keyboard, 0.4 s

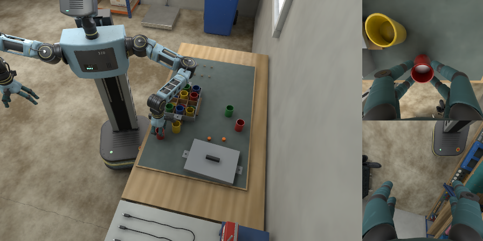R -776 904 803, 0 100 0, 99 0 15, 112, tips 19 -66 131, 19 66 131, -19 66 131, -19 -66 131. L -106 1063 742, 0 100 0, -23 0 -97, 31, tips 18 23 131, 19 -25 131, -19 -22 131, -19 23 131. Base. Camera 1135, 1 80 61, 100 -1 0

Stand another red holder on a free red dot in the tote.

L> d1 r10 w1 x19 thumb 0 -8 -2 index 0 13 -4 middle 0 8 -3 ring 0 -13 -4
